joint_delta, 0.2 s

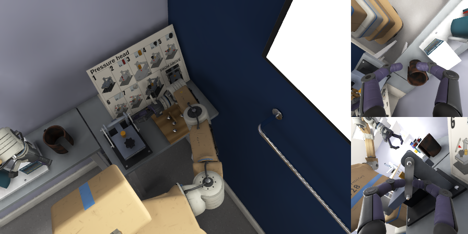R joints 74 25 -100 32 -57 95 152, 450 -160 926, -17 98 0, 60 10 -79, 12, tips 0 -16 131, 0 13 131. L joints 134 22 -117 98 -75 37 35, 402 215 1023, 0 -1 -100, 59 81 0, 27, tips 0 22 130, 0 -22 131. Torso joints 448. Base. Camera -76 -118 2080, 37 -17 -91, -42 -91 0

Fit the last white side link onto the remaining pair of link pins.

R500501498500502502501488t500501500i500499500 L500500500500500500500499t500500500i500501500 B500500500
